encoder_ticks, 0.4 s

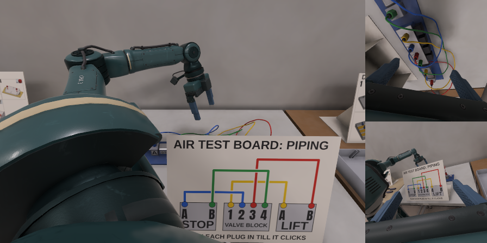R joints -1 50 31 111 -45 86 -44, 352 -298 335, 20 98 -10, 96 -21 -16, 110. L joints 87 83 -88 90 110 -79 -62, 436 443 180, 13 -35 -93, 92 39 -2, 110. Torso joints 506. Base. Head 55 40. Camera 77 70 544, 43 63 -64, 82 -57 0
2034,2618,2406,3313,1539,3031,1549,110,3039,2990,1043,3072,3295,1153,1346,110,506,0,0,2048,2679,2502

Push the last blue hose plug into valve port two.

done
